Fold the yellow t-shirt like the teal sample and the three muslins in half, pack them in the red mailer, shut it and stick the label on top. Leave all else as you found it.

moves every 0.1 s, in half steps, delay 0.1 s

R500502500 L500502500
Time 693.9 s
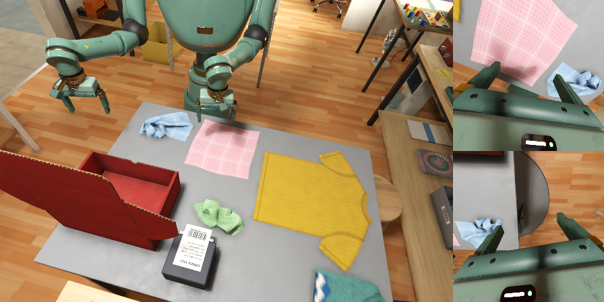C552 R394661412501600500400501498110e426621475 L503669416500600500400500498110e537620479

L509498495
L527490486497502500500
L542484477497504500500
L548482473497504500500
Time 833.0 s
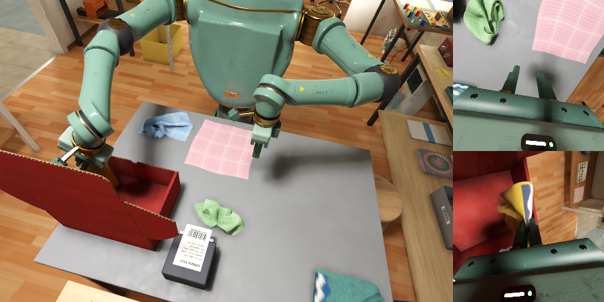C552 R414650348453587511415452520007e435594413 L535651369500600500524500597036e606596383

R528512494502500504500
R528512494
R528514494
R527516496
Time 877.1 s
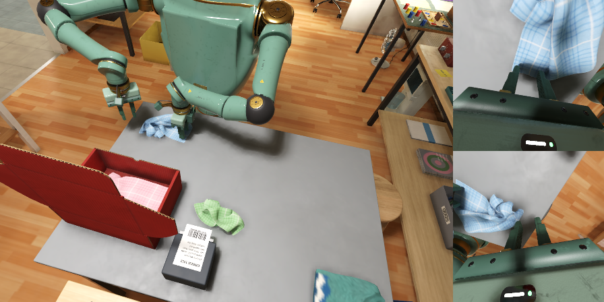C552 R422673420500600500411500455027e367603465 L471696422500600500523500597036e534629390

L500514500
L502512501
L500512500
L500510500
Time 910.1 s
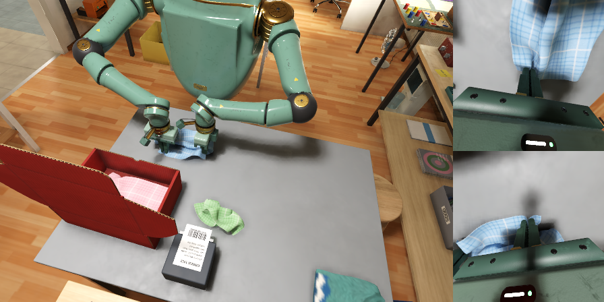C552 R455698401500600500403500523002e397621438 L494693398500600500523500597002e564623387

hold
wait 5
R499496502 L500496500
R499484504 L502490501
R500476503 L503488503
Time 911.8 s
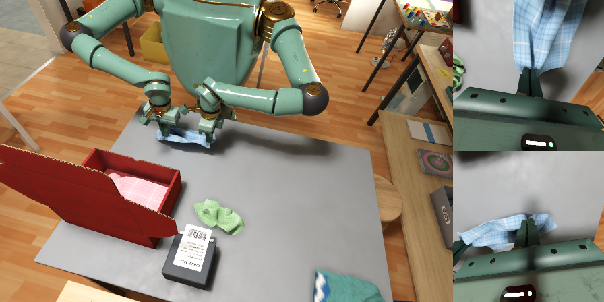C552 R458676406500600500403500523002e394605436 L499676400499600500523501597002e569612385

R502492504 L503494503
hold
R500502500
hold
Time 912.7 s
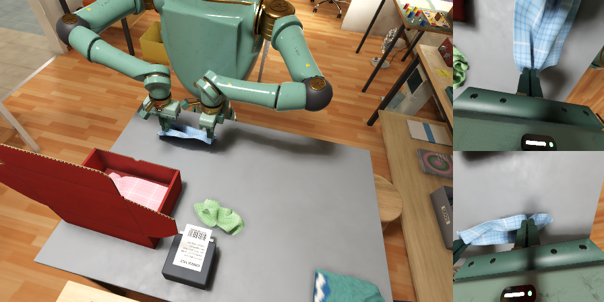C552 R458671406499600500403499523002e395597436 L499671400500600500523500597002e569604386

R502452501e506428508 L499452502e499436507
R502458501e506438508 L500458500e501442508
R500462500e506444508 L500462500e501446508
R500462500e506446508 L502462501e501446508
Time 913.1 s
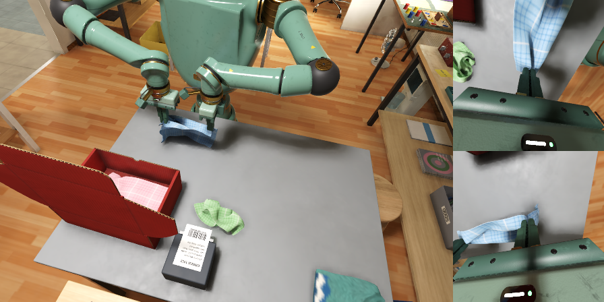C552 R458660407500600500403500523002e396584438 L499661401500600500523500597002e569593388

R500460503e506446508 L500462500e501446508
R500458503e506444508 L500460500e501446508
R500458500e506444508 L500458503e501444508
R500460500e508444506 L500458503e499444507
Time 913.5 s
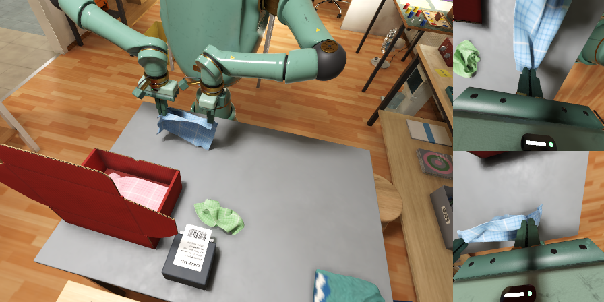C552 R458651407500600499403500523002e398573440 L499651401500600500523500597002e569582389

R499462502e508446506 L500460500e501446506
R500462500e505448507 L500462500e501448506
R500466500e506450505 L500466500e501450506
R500476500e507456504 L500476500e498456506
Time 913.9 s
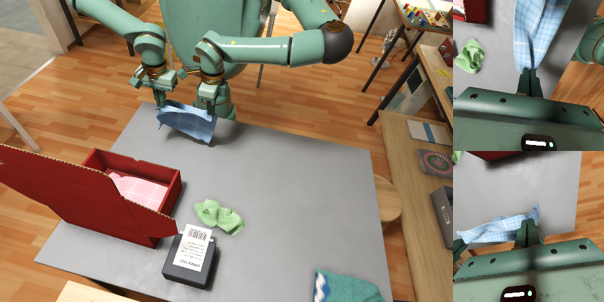C552 R458642407500600499403500523002e399563441 L499642401500600500523500597002e569572391

R502488501e506470502 L500488500e499470504
R502498501 L500498500
hold
hold
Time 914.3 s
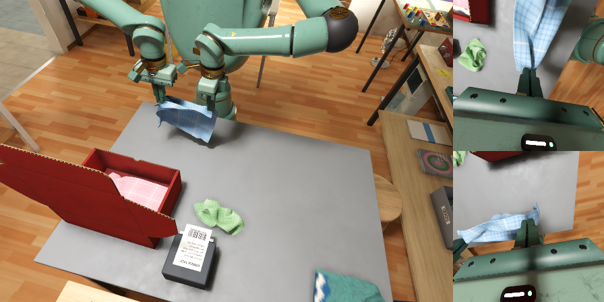C552 R458640407500600499403500523002e400560441 L499640401500600500523500597002e569569391

R500498500502500501500
hold
hold
hold
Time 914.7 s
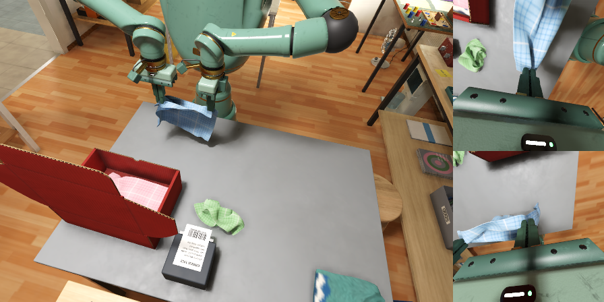C552 R458640407499600500403499523002e400560441 L499640401500600500523500597002e569569391

R499502502
hold
hold
hold
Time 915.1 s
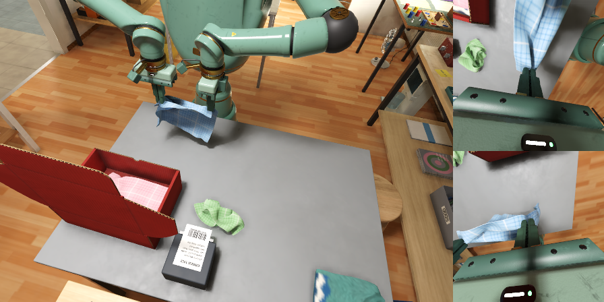C552 R458640407499600500403499523002e400560441 L499640401500600500523500597002e569569391

hold
hold
hold
R512502536507500498500 L512502536507500498500
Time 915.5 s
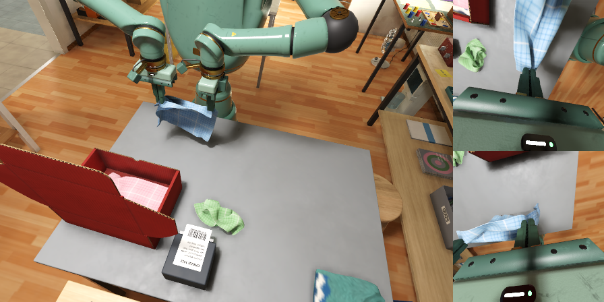C552 R458640407499600500403499523002e400560441 L499640401500600500523500597002e569569391

R523504570515500494500 L523504570517500496500
R527504584519498495500 L528504583519500495500
R527506584521498497500 L528506585519500495500
R525516583518500497500 L526516581518500494500
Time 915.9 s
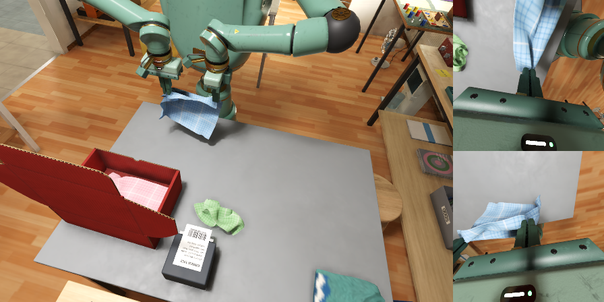C552 R463640423503599512403500523002e400560442 L504640417503599512523488597002e570570392

R522526580517500496500 L523526579517500496500
R522532580517500496500 L521532579517500496500
R520532573515500497500 L520532573515500497500
R513528541 L513528541
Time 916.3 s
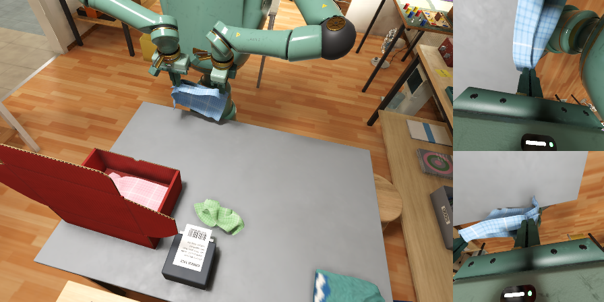C552 R468646440505597524403500523002e400565441 L509646433506597523523476594002e570576393

R504526508 L504528508500500500500
R498528493497500500500 L498528493497500500500
R496528486494500501500 L495528488496500502500
R495530478493500502500 L493530476493500502500
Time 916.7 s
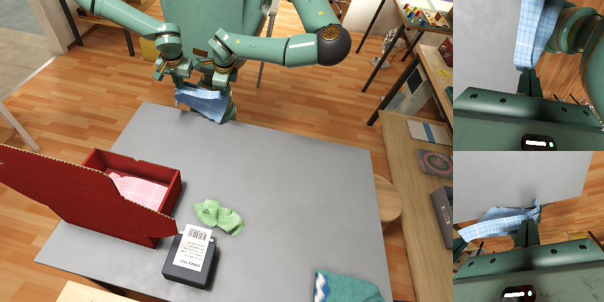C552 R468652439505597523403500523002e401568441 L509652433506597523523477595002e570579393

R492532465493500502500 L492532465493500502500
R490534458492500501500 L490532458493500502500
R489534457492500501500 L490534456493500502500
R490534458493500502500 L489534457493500502500
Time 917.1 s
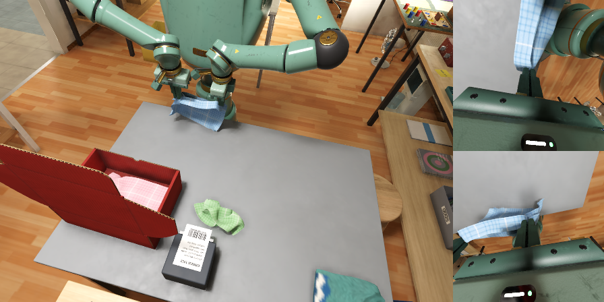C552 R466658431504598518403500523002e402573441 L507659425505598518523482596002e570582394

R490534458493500502500 L490532458493500502500
R490534458492500501500 L490532458492500501500
R490532458492500501500 L490534458492498501500
R490532458492500501500 L490534458492498504500
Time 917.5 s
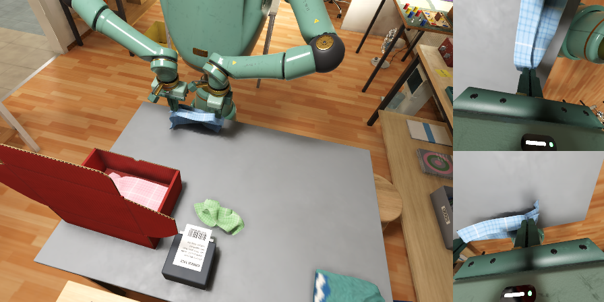C552 R464665422503599513403500523002e404577441 L505666416504599513523487596002e568585395

R490534458493500502500 L490532458492500504500
R490534458493500502500 L490532458493500502500
R490534458492500501500 L490534458493500502500
R490532458492500501500 L490534458493500502500
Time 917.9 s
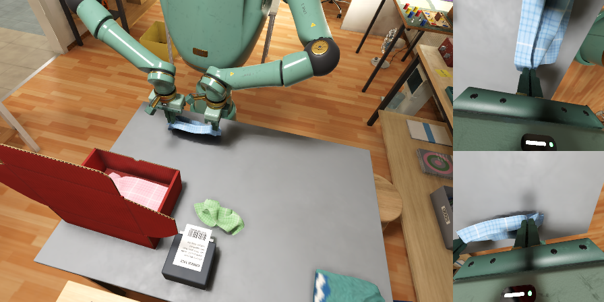C552 R462673413502600508403500523002e407583441 L503672407502600508523492597002e567588396

R490532458493500502500 L490534458493500502500
R490532458493500502500 L490532458492500501500
R492534460492500501500 L490532458490500502500
R490534458492500501500 L490534458492500504500
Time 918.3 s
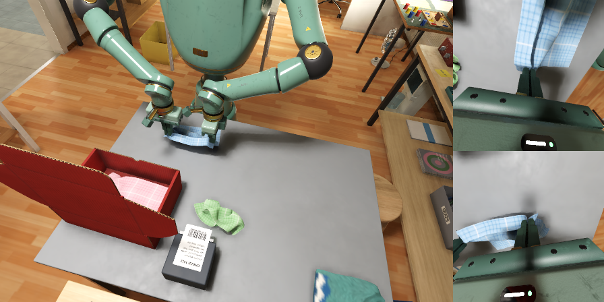C552 R460679404500600504403500523002e412588441 L501679397501600503523497597002e564592397

R490534458492500501500 L489534457493500502500
R490534458492500501500 L490532458493500502500
R489534457492502504500 L490532458493500502500
R491534457493502502500 L490532458490500502500
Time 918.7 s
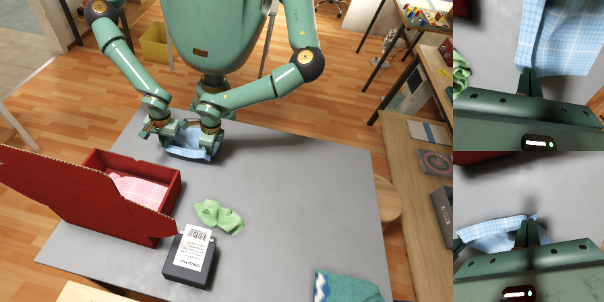C552 R457686394499600498403499523002e418594441 L498686388500600498523502597002e560596398

R493534458492500501500 L490534458490500502500
R490534458492500501500 L490534458493500502500
R490532461492500501500 L490530461493500502500
R495520475 L493518476
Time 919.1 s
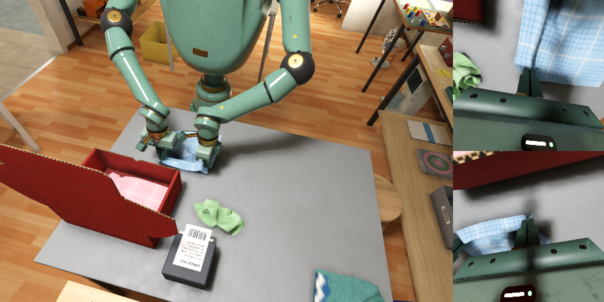C552 R455693385498600493403500523002e427600442 L497693379499600493523507597002e555600399

hold
R501502498499500502500 L500502500
hold
R501502498
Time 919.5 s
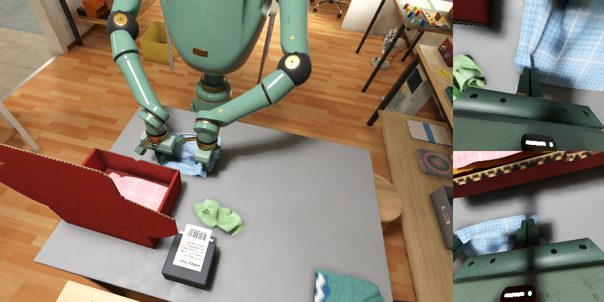C552 R455694384498600492403500523002e429600443 L496694378498600492523508597002e555600400

hold
hold
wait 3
R501504498
hold
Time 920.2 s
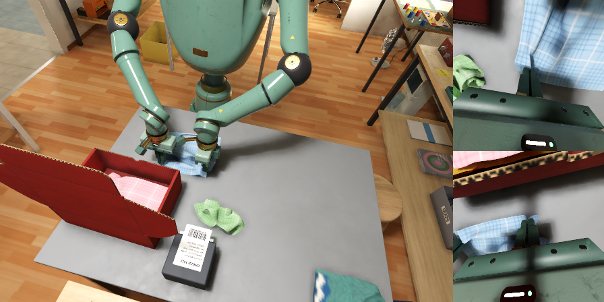C552 R455694384498600492403500523002e429600443 L496694378498600492523508597002e555600400

hold
hold
hold
Re485494493 Le505496494
R500500497e476496491 L500500500e509500489
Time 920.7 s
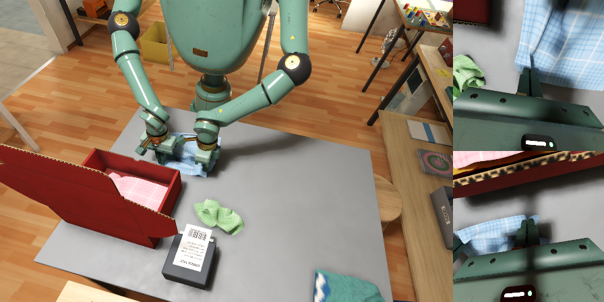C552 R455694384498600492403500523002e429600442 L496694378498600492523508597002e555600399

Re472498490 Le512502489
Re472500490 Le512504489
Re469500487 Le513508487
Re467502486 Le516510484
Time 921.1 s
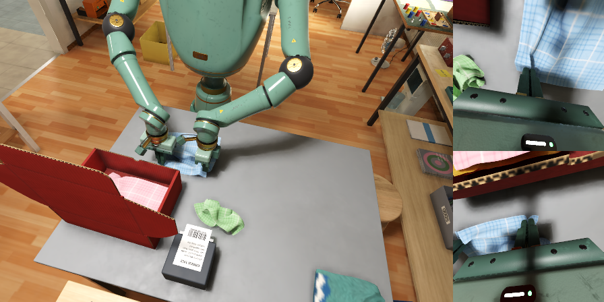C552 R455694384498600492403500523002e424602440 L496694378498600492523508597002e557602397

R500500500e465504486 Le516510484
Re465504486 Le517512483
Re466506485 L500500500e515514481
R501502498500500500500e469508485 Le515514481
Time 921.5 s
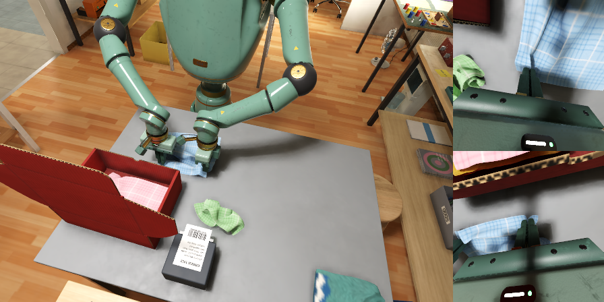C552 R455694384498600492403500523002e417604437 L496694378498600492523508597002e560606394

Re470506486 Le515514481
Re471506484 Le512514482
Re473508486 Le512516482
Re475508487 Le511516483
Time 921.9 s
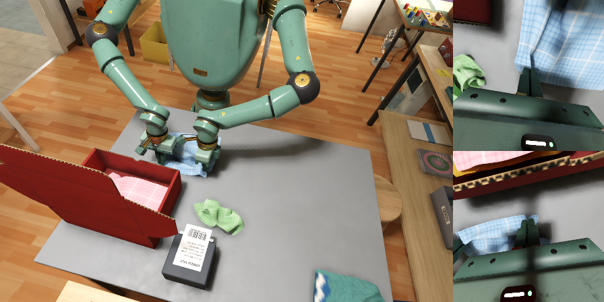C552 R455694384498600492403500523002e411607434 L496693378498600492523509597002e563610390

Re476508488 Le511514483
Re479506488 L500504500e510512485
Re483504489 Le509512486
Re486504491 Le506510489
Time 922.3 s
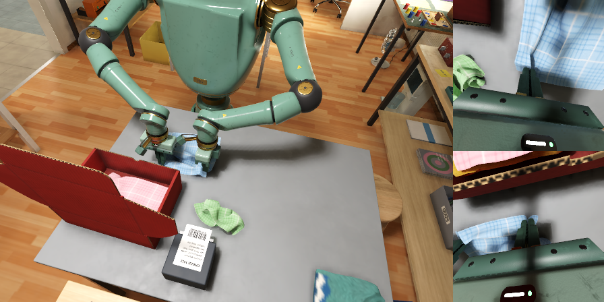C552 R455694384498600492403500523002e407609432 L496694378498600492523508597002e565614387

R502504501e488504493 L500504503e505506491
Re489502494 Le504504493
hold
R500504500
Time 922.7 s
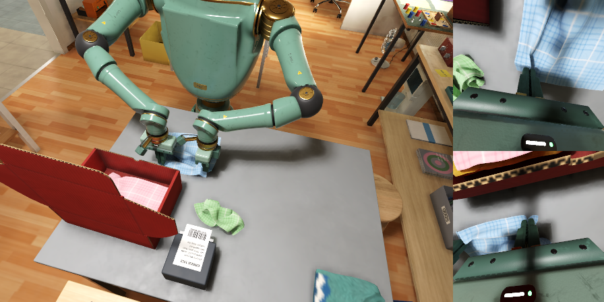C552 R455694384498600492403499523002e405611431 L496694378498600492523508597002e565616386

hold
hold
hold
R500508500501500498500 L500510500503500500500
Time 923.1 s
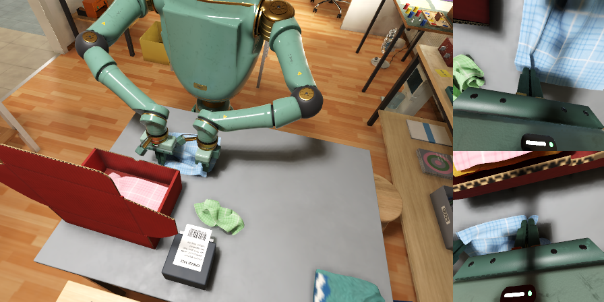C552 R455694384498600492403499523002e406611431 L496694378498600492523508597002e565616386

R502514501504500498500 L500514500506500499500
R502518501507500498500 L500516500506500499500
R500518503507498498500 L500518500507500498500
R499516502507498498500 L499518502507500498500
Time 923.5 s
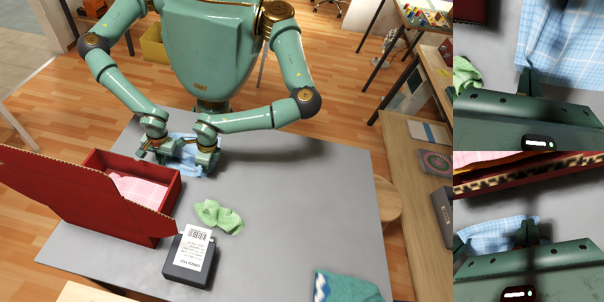C552 R455697384499600496403500523002e407614431 L496696378499600496523504597002e564618386

R497516500507500498510 L500516500507500498510
R496510502504500498507 L500512497504500498506
R493506502500500500504 L499508494500498500505
R489506501 L498504493
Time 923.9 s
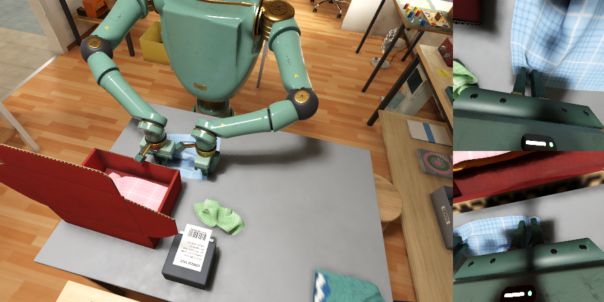C552 R455698384501600500403501523009e407615431 L496698378500600500523500597006e563619386

R489506501500500500513 L499504494500500500507
R489506501 L499504494
R489506501502500501508 L498504493500500500505
R489506501 L498504493
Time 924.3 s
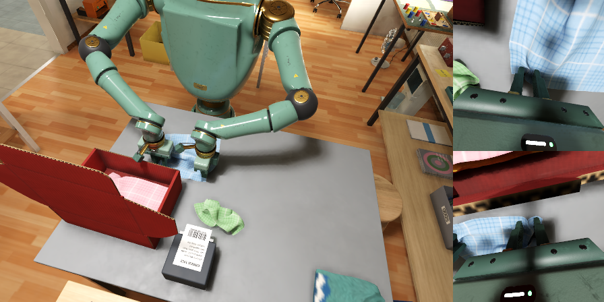C552 R453698384501600500403501523031e406615432 L496698376500600500523500597023e562619386

R489506501499500502508 L498504493500500500506
R489506501 L498504493
R489506501500500500508 L499504494500500500506
R489506501500500500500 L499504494
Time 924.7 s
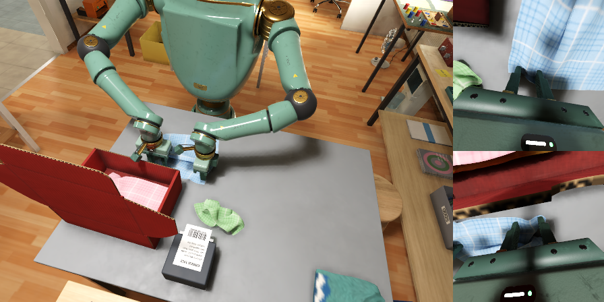C552 R451698385500600500403500523046e405615432 L495698375500600500523500597036e562619386

R490506502 L498504493
R493506502
hold
L501504498
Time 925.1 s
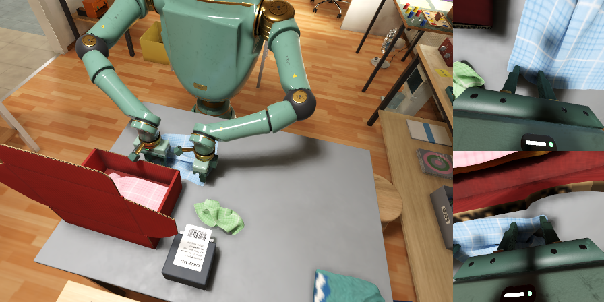C552 R450698385500600500403500523046e404615433 L495698374500600500523500597035e561619386

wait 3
L501502498
R497508500 L502494501498500499497
L502482504498500499496
L499476504
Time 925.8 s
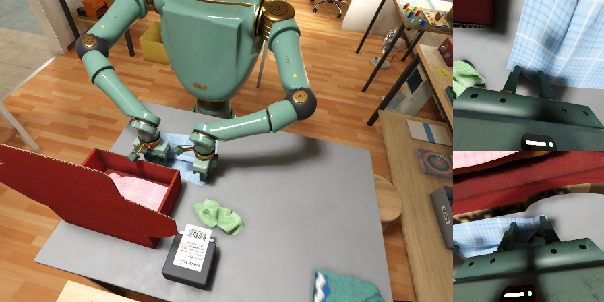C552 R450698385500600500403500523046e404615433 L495696374500600500523500597031e562618385

L497476510499500502493
R499510502 L495476537490500502500
L491474565482500503493
L491474578478500505500
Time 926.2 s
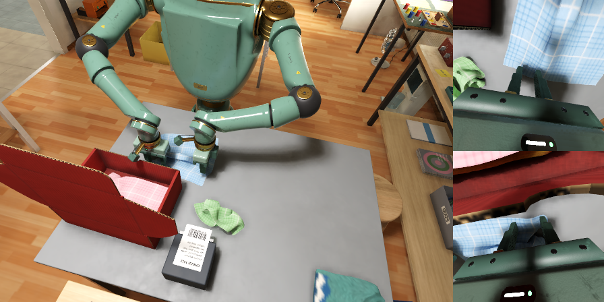C552 R450698385500600500403500523046e404615433 L494690382499600492523508597017e564615385

L489474579478500505492
L489474579478500505500
L485478578481500505500
L464490566483500504500
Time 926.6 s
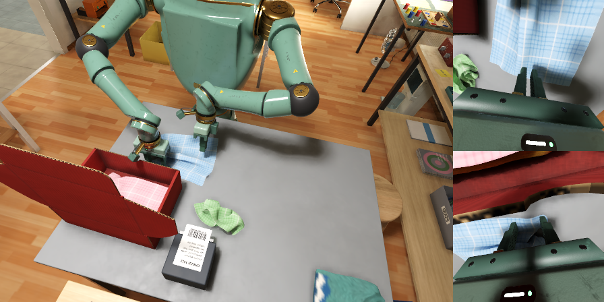C552 R450698385500600500403500523046e404615433 L492684399494597476522525594009e558614384

L441502553485500503497
L432508548485500503500
L431510547485500503495
L432508548486500504500
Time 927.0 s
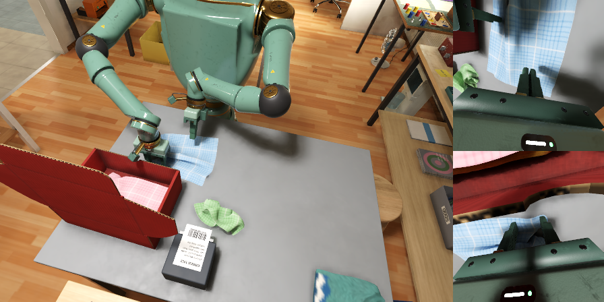C552 R450698385500600500403500523046e404615432 L478685410492593464521537591000e536616385

L435508545487500503500
L445514530492500501500
L456520513
L462524505
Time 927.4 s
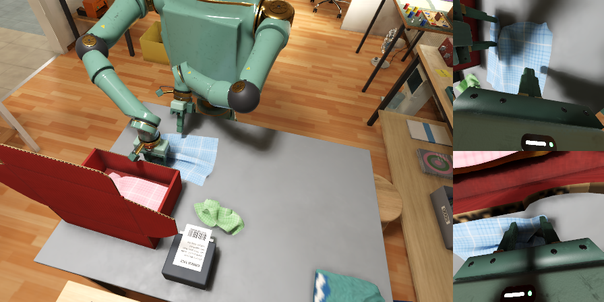C552 R450698385500600500403500523046e404615432 L466687416491590458521543588000e520619390

L462524505
L461522507
L464522506
L478520505
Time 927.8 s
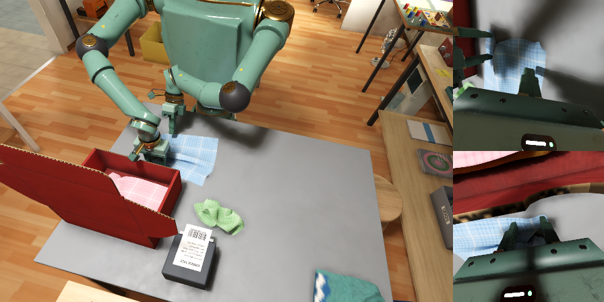C552 R450698385500600500403500523046e404615433 L458692418491590458521543588000e514623394

L492520501
L498520499
L498520499
L497520497
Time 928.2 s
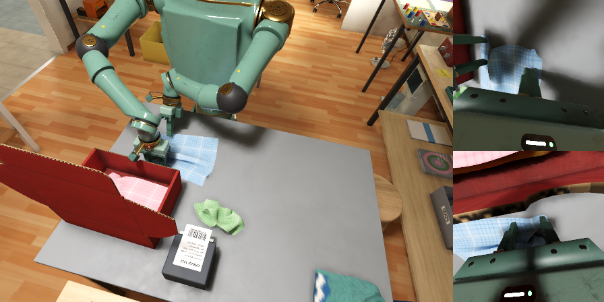C552 R450698385500600500403500523046e404615433 L457696418491590458521543588000e514625396

L498520499
hold
L501508498
hold
hold
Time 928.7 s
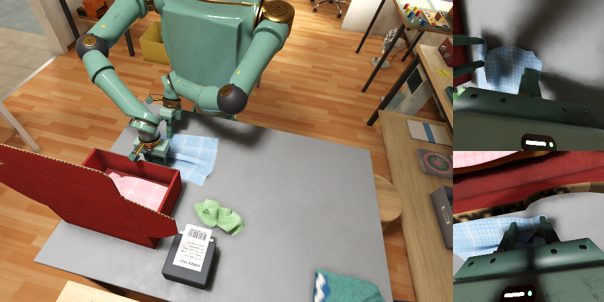C552 R450698385500600500403500523046e404615433 L457697418490590458521543588000e514626396

L502508507503500500500
L503510515507500498500
L505510522510500498500
L507510524510500498500
L507510524510500498500
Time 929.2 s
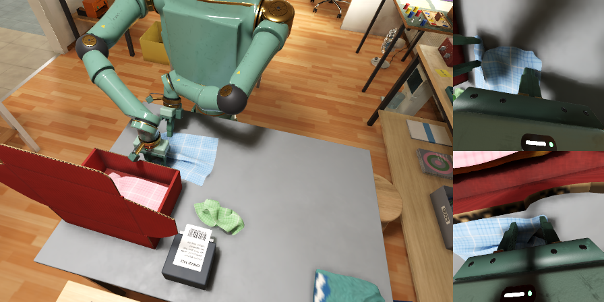C552 R450698385500600500403500523046e404615433 L457698421491592462521539589000e514627396

L505510522510500498500
L505510522508500496500
L505510522508500496500
L507510524510500498500
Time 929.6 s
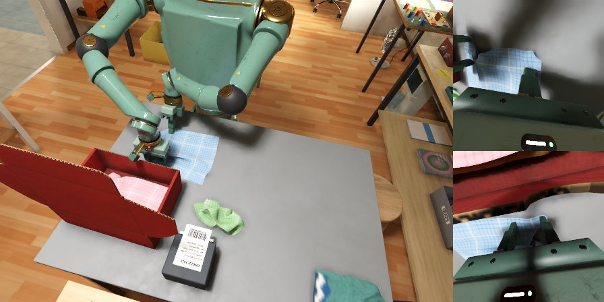C552 R450698385500600500403500523046e404615433 L458698425492594467522534591000e514627397

L507510524510500498500
L507510524510498498500
L507510524510498498500
L505510522510500498500
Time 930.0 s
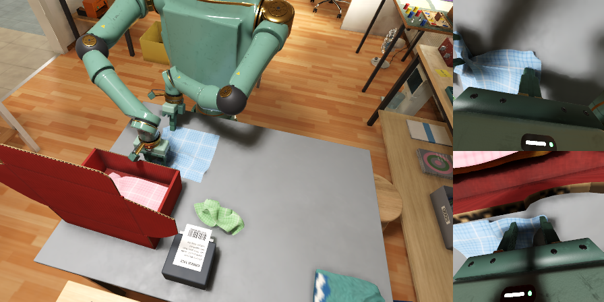C552 R450698385500600500403500523046e404615433 L459698430493596472522528593000e514628397

L505510522508500496500
L507510524507500498500
L505510522508500499500
L504510514507500498500
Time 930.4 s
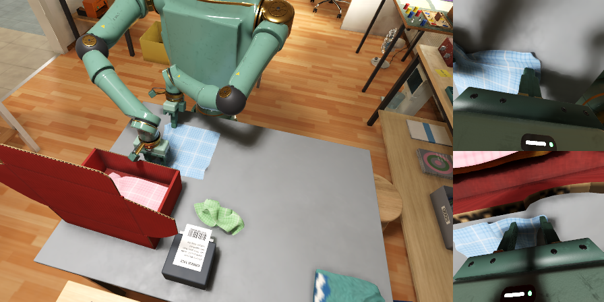C552 R450698385500600500403500523046e404615433 L460698434494597477522524595000e514629398

hold
hold
hold
hold
R497498500500500500497
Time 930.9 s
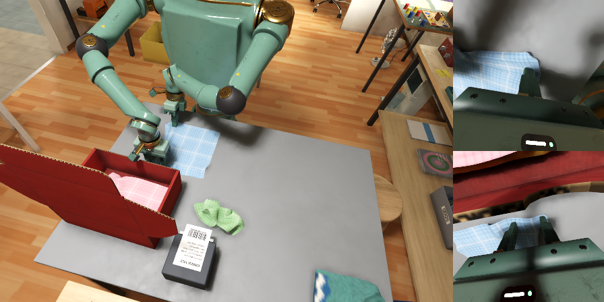C552 R450698385500600500403500523046e404615433 L460698435495598479522522595000e514629398

R496486502
R497476503498500499497
R499474504498500499497
R500474503
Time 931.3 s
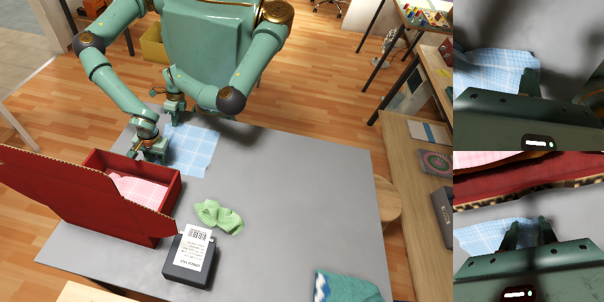C552 R449694386500600500403500523040e401612433 L460698435495598479522522595000e514629398

R500476503
R499486502
hold
hold
